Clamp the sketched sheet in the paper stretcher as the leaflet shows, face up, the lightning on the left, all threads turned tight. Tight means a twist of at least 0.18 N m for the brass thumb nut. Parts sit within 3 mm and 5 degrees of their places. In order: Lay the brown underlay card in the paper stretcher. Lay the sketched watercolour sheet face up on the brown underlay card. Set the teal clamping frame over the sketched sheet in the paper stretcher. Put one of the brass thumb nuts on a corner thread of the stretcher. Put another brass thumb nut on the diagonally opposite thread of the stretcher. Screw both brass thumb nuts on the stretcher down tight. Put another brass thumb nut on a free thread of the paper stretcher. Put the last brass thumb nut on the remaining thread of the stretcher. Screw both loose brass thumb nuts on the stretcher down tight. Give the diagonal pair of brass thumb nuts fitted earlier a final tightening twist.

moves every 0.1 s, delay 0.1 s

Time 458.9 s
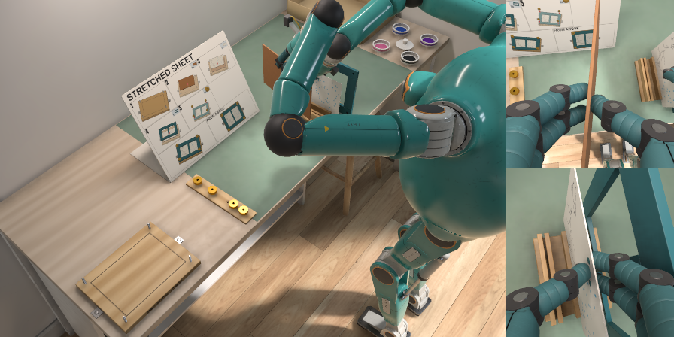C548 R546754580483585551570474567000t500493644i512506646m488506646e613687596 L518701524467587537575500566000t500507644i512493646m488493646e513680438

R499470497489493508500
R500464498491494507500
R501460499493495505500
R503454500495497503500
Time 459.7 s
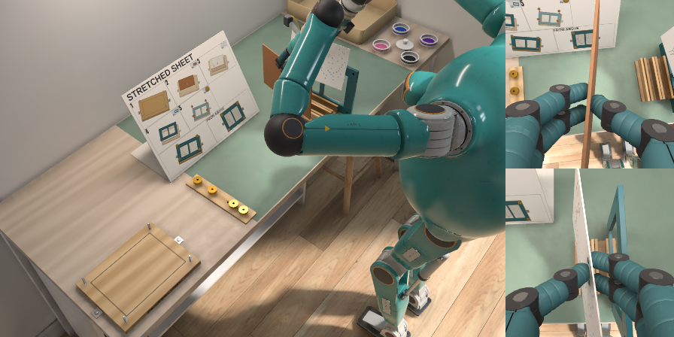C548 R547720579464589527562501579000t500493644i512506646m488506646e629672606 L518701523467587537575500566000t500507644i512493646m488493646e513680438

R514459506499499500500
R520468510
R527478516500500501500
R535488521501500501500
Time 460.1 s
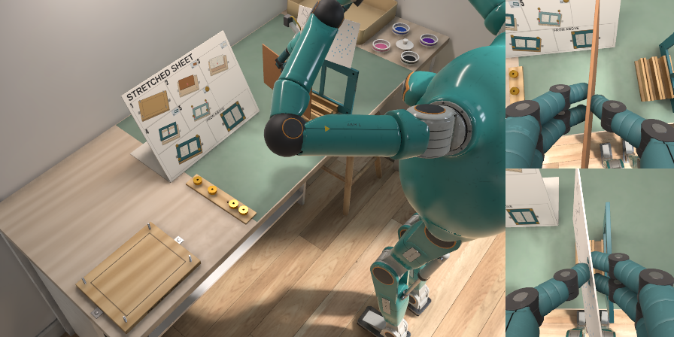C548 R551703581463589525561503579000t500493644i512506646m488506646e636664607 L518702523467587537575500566000t500507644i512493646m488493646e513680438

R541498524
R545502526502500500500
R546503527
R545504527502500500500
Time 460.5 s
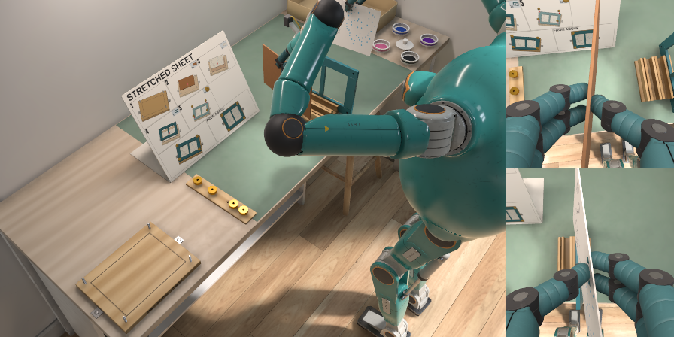C548 R569699592461588527561503579000t500493644i512506646m488506646e654665614 L518702524467587537575500566000t500507644i512493646m488493646e513680438

R545504527502500500500e556502504
R546503527
R546503527501500500500
R535503520502500500500
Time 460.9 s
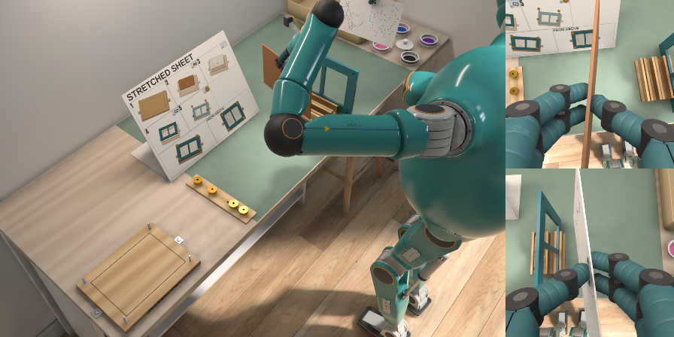C548 R586700602460587529561501580000t500493644i512506646m488506646e679666617 L518702524467587537575500566000t500507644i512493646m488493646e513680438

R517502509
R503500502
hold
hold
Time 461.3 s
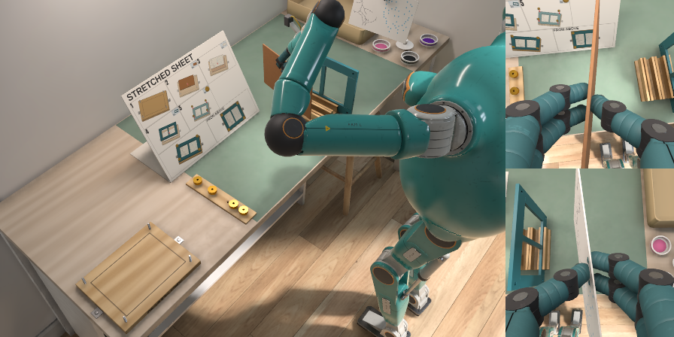C548 R598701609460587531560500580000t500493644i512506646m488506646e691667615 L518701523467587537575500566000t500507644i512493646m488493646e513680438

hold
hold
B500501500
B501503501
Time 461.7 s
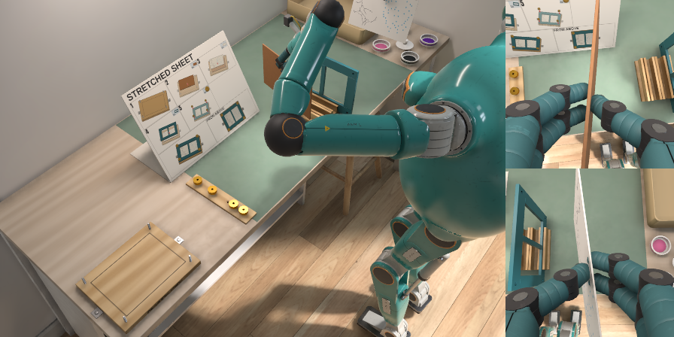C548 R598701609460587531561500580000t500493644i512506646m488506646e690667615 L518701524467587537575500566000t500507644i512493646m488493646e513680438

B502506502
B503508503
B504510503
B504513504
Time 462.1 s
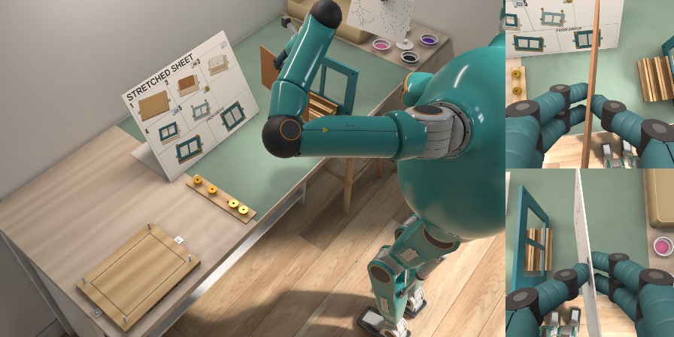C548 R596701608460587530560500580000t500493644i512506646m488506646e688667614 L516701522467587537575500566000t500507644i512493646m488493646e512680436

B505515505
B506517506
B506519506
B507521507
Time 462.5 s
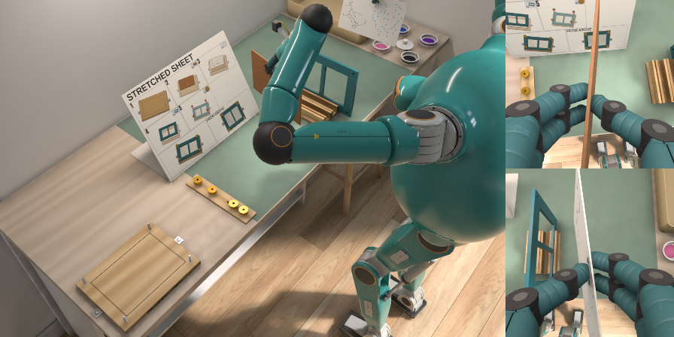C548 R588701604460587530559500581000t500493644i512506646m488506646e680667612 L510701517466587537574500567000t500507644i512493646m488493646e507680431

B508523507
B508524508
B509526509
B510529510
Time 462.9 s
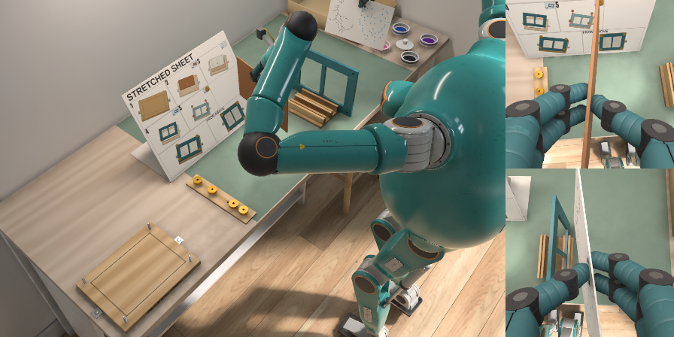C548 R577701598459587529557500582000t500493644i512506646m488506646e669667608 L500701509465587536572500569000t500507644i512493646m488493646e499680424

B510530510
B510532510
B511533510
B512534511
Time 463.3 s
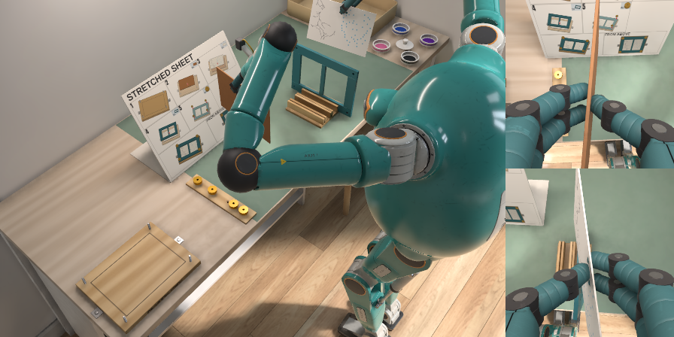C548 R561701590458587528555500584000t500493644i512506646m488506646e653667602 L488702498464587535570500571000t500507644i512493646m488493646e489680413

B512536512
B512537512
B512538512
B513539513
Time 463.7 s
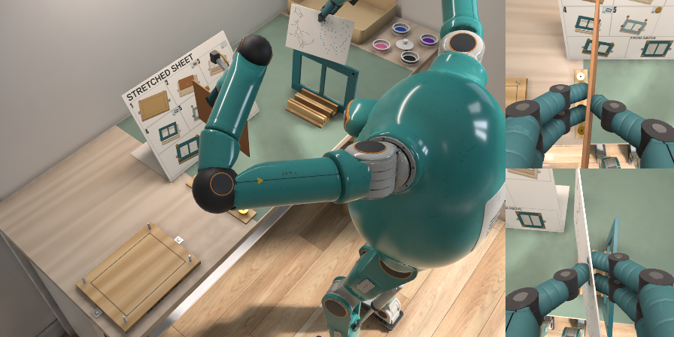C548 R544701579458587526552500586000t500493644i512506646m488506646e635667595 L474702486463587534568500574000t500507644i512493646m488493646e478680400

B513539513
B513539513
B513540513
B513541513
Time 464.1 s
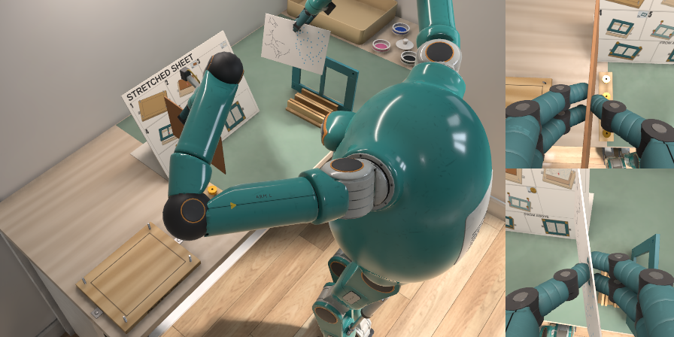C548 R525701567457587525548499587000t500493644i512506646m488506646e616667586 L459702470462587532565500576000t500507644i512493646m488493646e466680385

B514541513
B514541514
B513540514
B513540513
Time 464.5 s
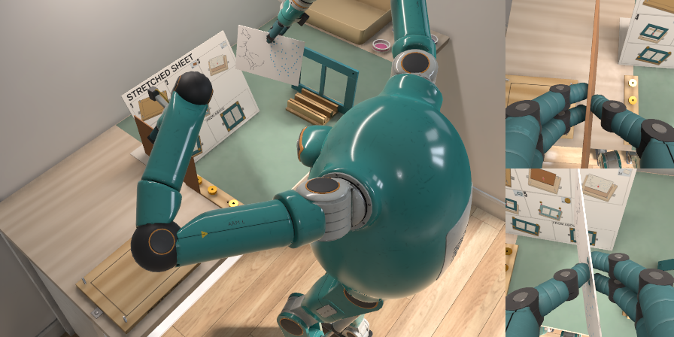C548 R506701553456587523545499589000t500493644i512506646m488506646e595667576 L443701454461587531562500579000t500507644i512493646m488493646e454680369

B513540513
B513539513
B513539513
B513538512
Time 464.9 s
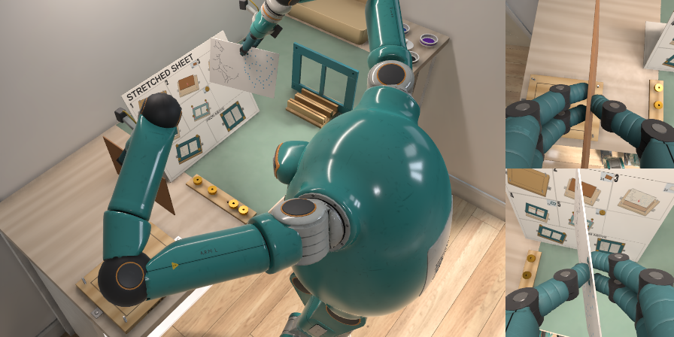C548 R488701539455587521541500591000t500493644i512506646m488506646e576667565 L429701437459587529558500581000t500507644i512493646m488493646e444680353

Lt500485493i500517491m500517491 B513537512
B512536512
B511535511
B511534511
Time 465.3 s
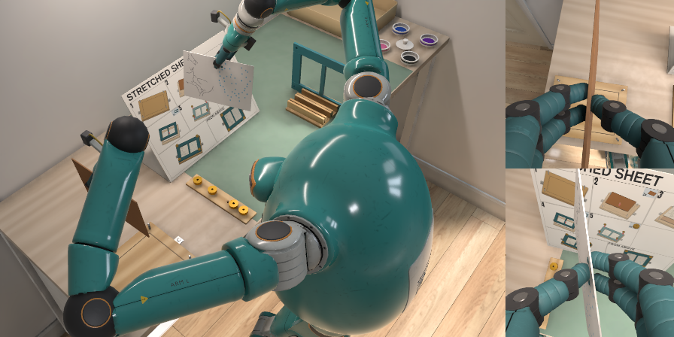C548 R471701525454587519538499593000t500493644i512506646m488506646e559667554 L416702421458587528555500583000t500507644i512493646m488493646e434680337

B511533511
B511532510
B510530509
B509528509
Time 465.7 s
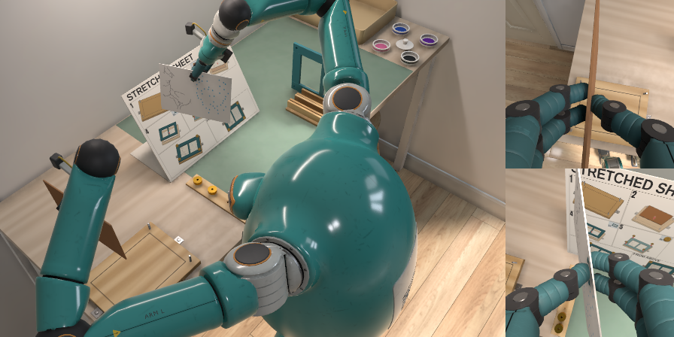C548 R457701512453587518535499594000t500493644i512506646m488506646e544667544 L406702407458587526553500585000t500507644i512493646m488493646e426680324

B508525509
B508524508
B508522507
B507521507
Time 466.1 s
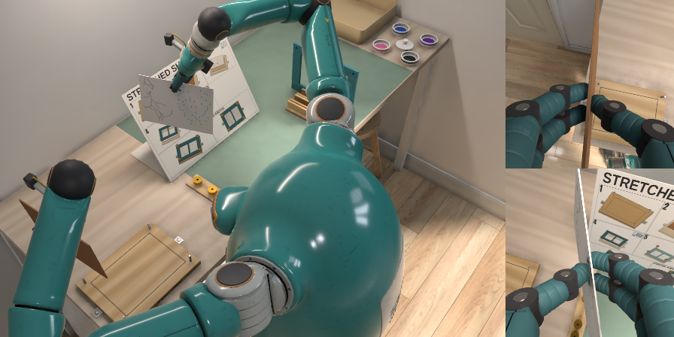C548 R446701501453587517532499595000t500493644i512506646m488506646e532667536 L398701395457587525550500586000t500507644i512493646m488493646e420680312

B506518506
B505516505
B505514505
B504512504
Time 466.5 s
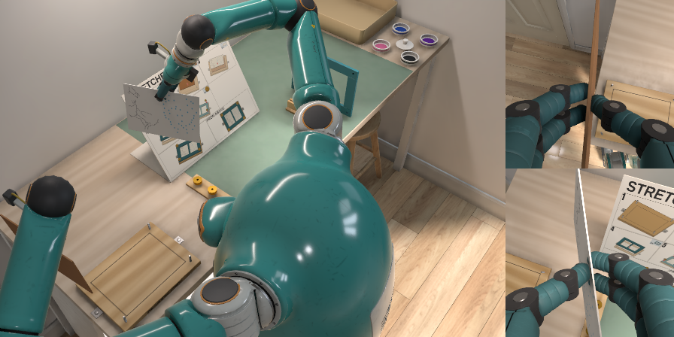C548 R438701494453587516531499595000t500493644i512506646m488506646e524667530 L392702386456587524549500587000t500507644i512493646m488493646e416680304

B503509503
B502507502
B502505502
hold
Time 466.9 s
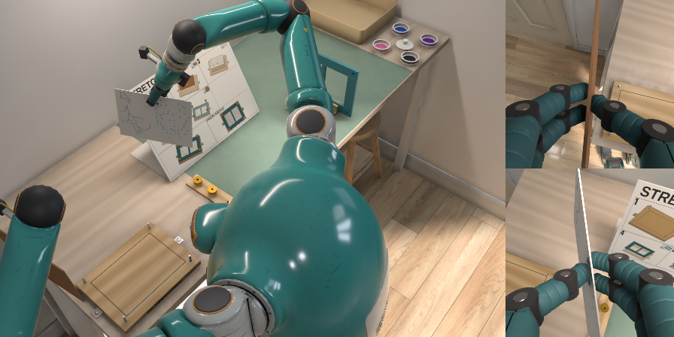C548 R435701490453587515530499595000t500493644i512506646m488506646e519667527 L389702382456587524548500588000t500507644i512493646m488493646e414680300

hold
hold
hold
hold
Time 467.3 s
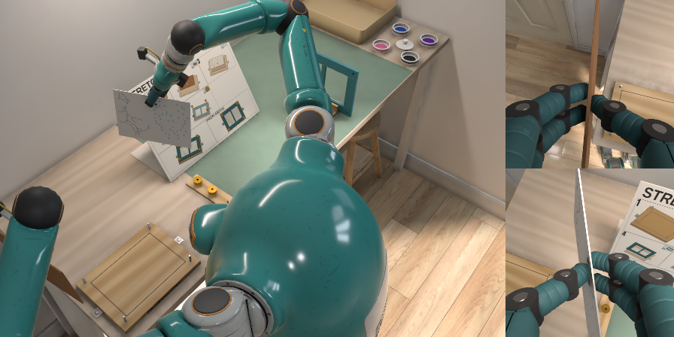C548 R434701489452587515530500596000t500493644i512506646m488506646e519667526 L389702381456587524548500588000t500507644i512493646m488493646e413680299

hold
hold
hold
L505507505500507499500
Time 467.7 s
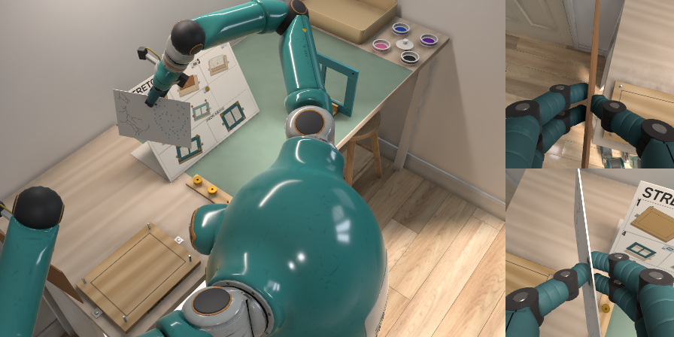C548 R434701489452587515530499596000t500493644i512506646m488506646e519667526 L389702381456587524548500588000t500507644i512493646m488493646e413680299

L509514510500515497500
L511518513500518496500
L511518513500518496500
L511518513501518496500
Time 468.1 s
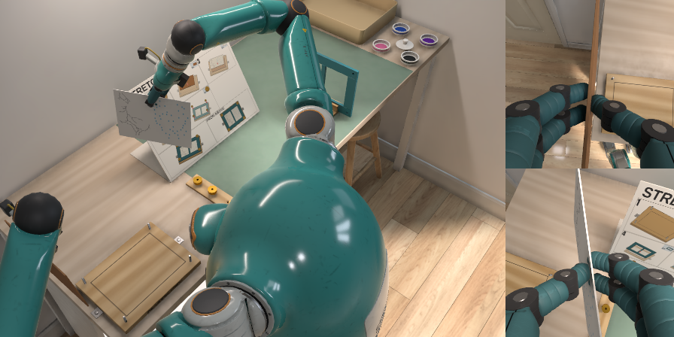C548 R434701489452587515530500596000t500493644i512506646m488506646e519667526 L392706385464588531562498578000t500507644i512493646m488493646e413683299

L510518513501517496500
L510518513500517496500
L511518513500518496500
L511518513500518496500
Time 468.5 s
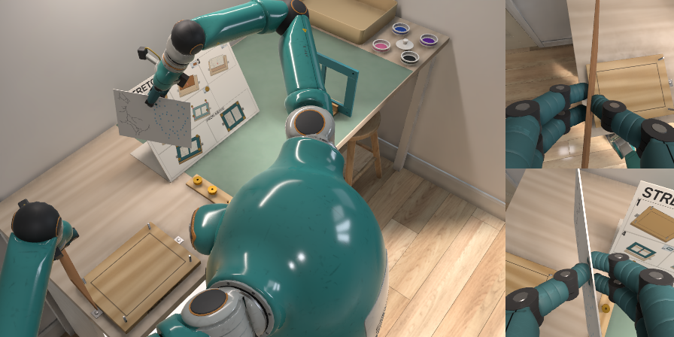C548 R434701489452587515530499596000t500493644i512506646m488506646e519667526 L397714391478589539580494560000t500507644i512493646m488493646e412689299

L510517512500517496500
L511518513500517496500
L510517513501517497500
L511518513501518496500
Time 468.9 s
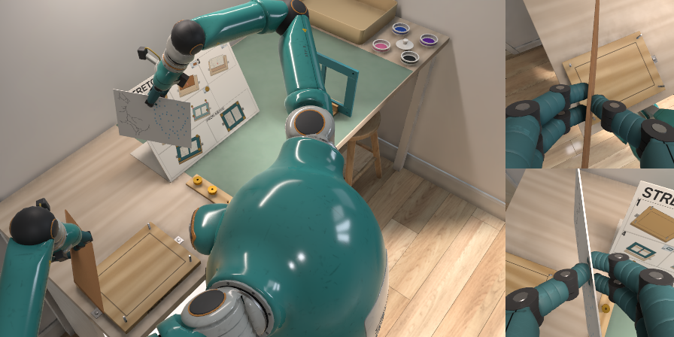C548 R434701489452587515530499596000t500493644i512506646m488506646e519667526 L402722397494590543592489537000t500507644i512493646m488493646e410695302

L511518513500518496500
L510518514500517496500
L510518514500517497500
L511518513500517497500
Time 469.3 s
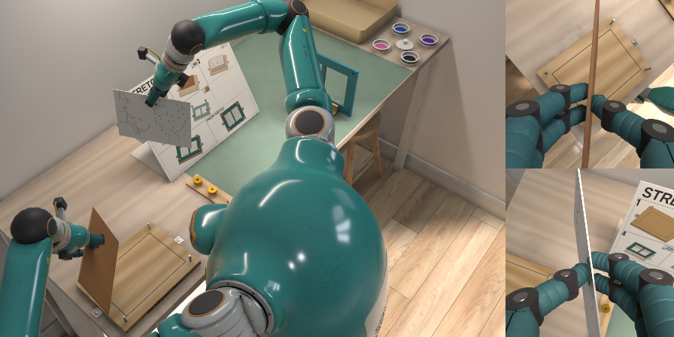C548 R434701489452587515530499596000t500493644i512506646m488506646e519667526 L407729403511590543598483511000t500507644i512493646m488493646e408702308

L511518513500518496500
L511518514500518496500
L510517514500517497500
L511517514500517497500
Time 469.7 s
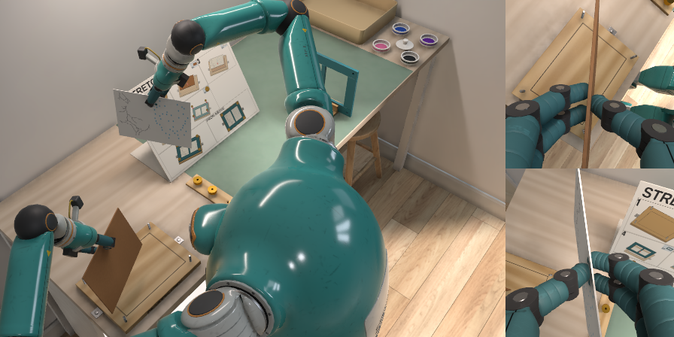C548 R434701489452587515530499596000t500493644i512506646m488506646e519667526 L412737408527588538596478485000t500507644i512493646m488493646e406709316

L511518514500517496500
L511518514500517496500
L511518514500518496500
L511518514500518497500
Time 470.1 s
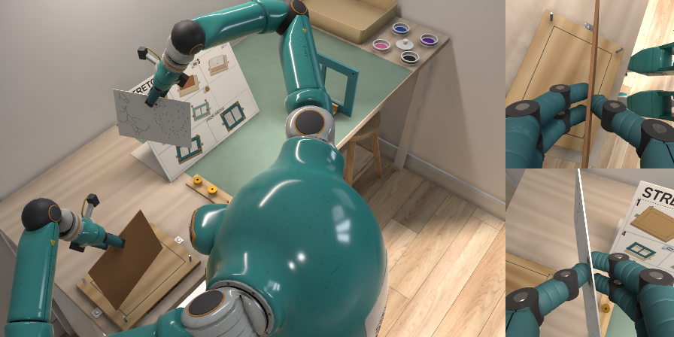C548 R434701489452587515530499596000t500493644i512506646m488506646e518667526 L416745414540586530588473461000t500507644i512493646m488493646e405714326

L510516513500516497500
L507510508500510498500
hold
hold
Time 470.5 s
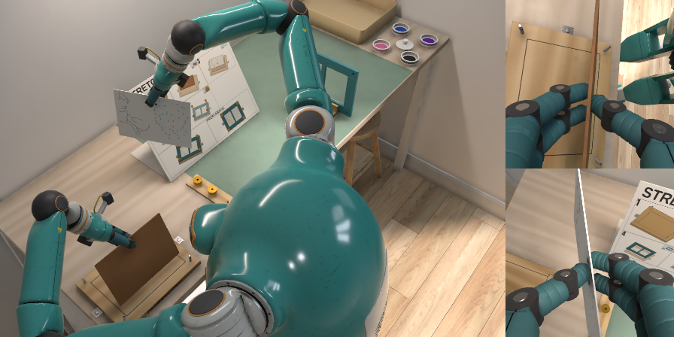C548 R434701489452587515530499596000t500493644i512506646m488506646e518667526 L421751419550584520576469443000t500507644i512493646m488493646e405718336

hold
L499508499
L499515499
L500516499
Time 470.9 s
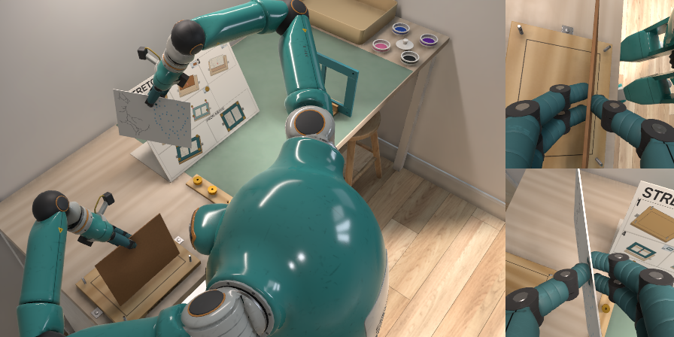C548 R434701489452587515530499596000t500493644i512506646m488506646e519667526 L421751419550584520576469442000t500507644i512493646m488493646e405718336

L500512499t500489495i500513493m500513493
Rt500514493i500488494 L500507500t500496499i500505498m500505498
L500502500t500501500i500499500m500499500
Lt500502500i500498500m500498500
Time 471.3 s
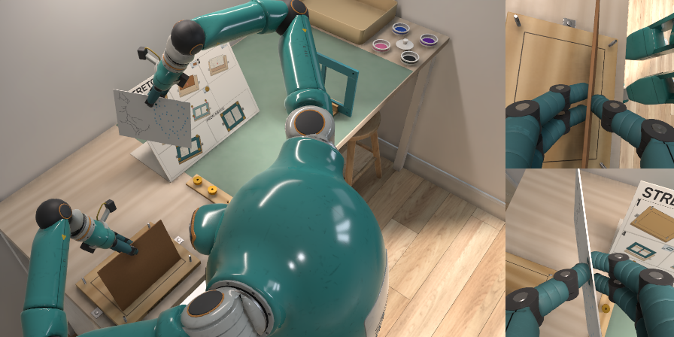C548 R434701489452587515530499596000t500493644i512506646m488506646e519667526 L420758419550584520576469443000t500508645i512493646m488493646e406721335

Lt500503500i500497500m500497500
Lt500504500i500496500m500496500
Lt500506500i500495500m500495500
hold
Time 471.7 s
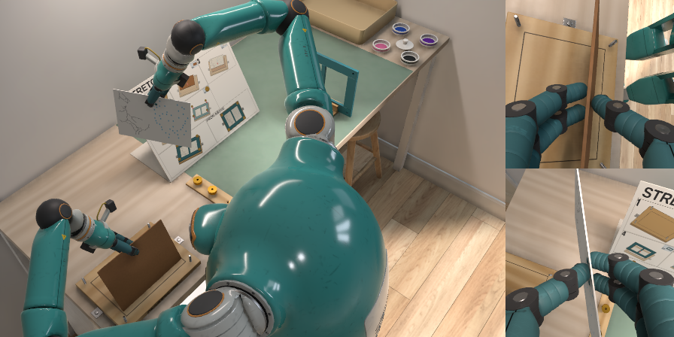C548 R434701489452587515530500596000t500493645i512506646m488506646e519667526 L420758419550584520576469443004t500511645i512489647m488489647e406721335

hold
hold
L499501501499500500500t500505501i500495500m500495500
L494506505496502503500t500513501i500487500m500487500
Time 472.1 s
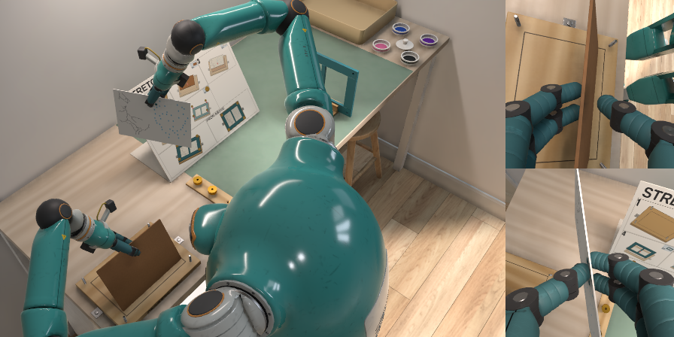C548 R434701489452587515530500596000t500493645i512506646m488506646e519667526 L420758419550584520576469443013t500516645i512486647m488486647e406721335

L489511511493504506500t500515500i500485500m500485500
L488514513491505507500t500511500
L488516512491505507500
L489517511491504507500
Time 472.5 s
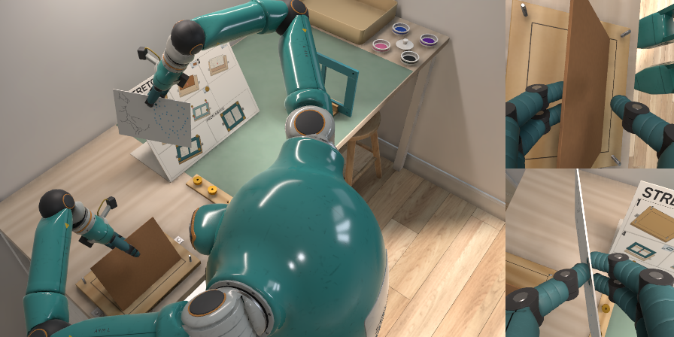C548 R434701489452587515530499596000t500493645i512506645m488506646e519667526 L417761421546588512575469442037t500528646i512474647m488474647e405719344

L490518510491504507500
L491519509491505507500
L493520508492505507500
L494520507492504507500
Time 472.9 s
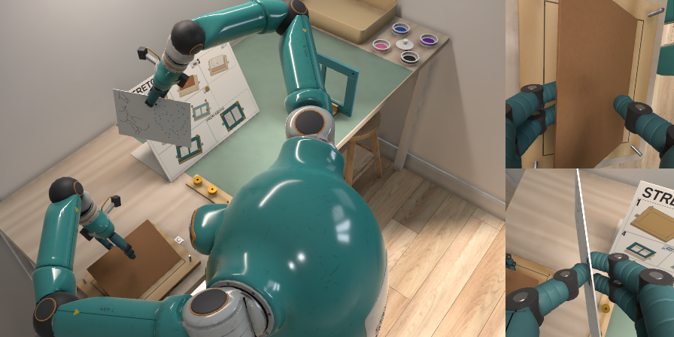C548 R434701489452587515530499596000t500493645i512506645m488506646e518667526 L412770426537593495574468441044t500531646i512470647m488470647e406717357

L495519505493504507500
L496516504494503505500
L497513504495502504500
Ri500490495 L496508504497502503500
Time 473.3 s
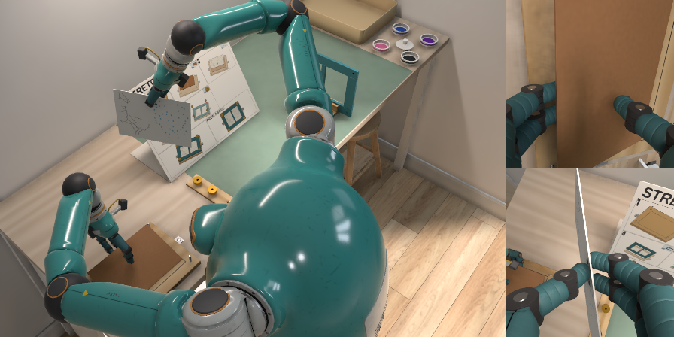C548 R434701489452587515530499596000t500493645i512506645m488506646e518667526 L409778428528594483573467440044t500531646i512470647m488470647e409717366

L495504505
L493502506
L492500506
L495499504
